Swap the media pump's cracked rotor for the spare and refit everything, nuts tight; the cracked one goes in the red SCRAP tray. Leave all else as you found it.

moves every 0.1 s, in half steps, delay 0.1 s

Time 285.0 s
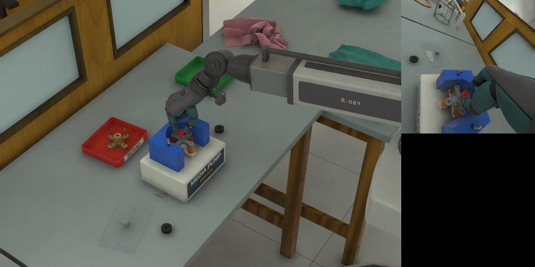C542 R479791578500600500402500483000t515537621i515564622m507533570r492529564l483531556e528739575

hold
R504506502499500505500
R506510503499500510500
R506510503500500507500
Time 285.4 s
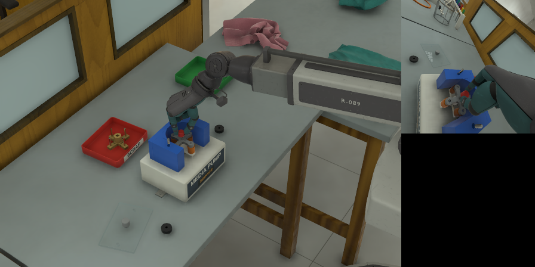C542 R480792578497600500402497483000t516537621i515564622m507533570r492529564l483531556e529740575

R504510502
R501508502498500501500
R499506503
hold
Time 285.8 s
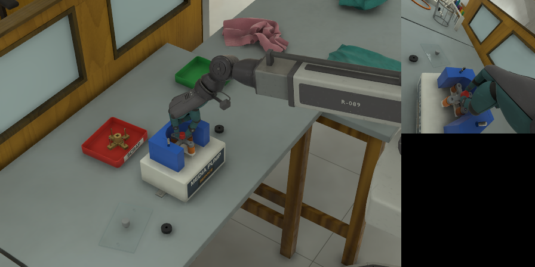C542 R480794578495600499402495483000t516536621i515564622m507533570r492529564l483531556e532742575

hold
hold
R501504502
R501508502t501511496i502488498r500500499
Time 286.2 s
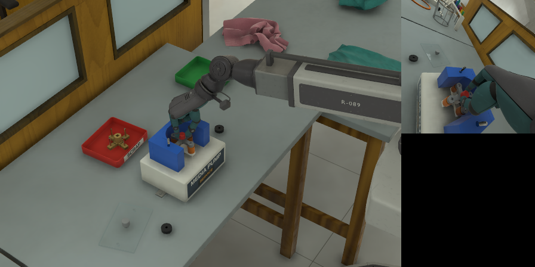C542 R480794578495600499402495483000t516536621i515564622m507533570r492529564l483531556e532743575

R499508503t500504499i500496500
Rt500499500i500501500r499500500
R499502503r499500500
Rt500499500i500501500r500500499
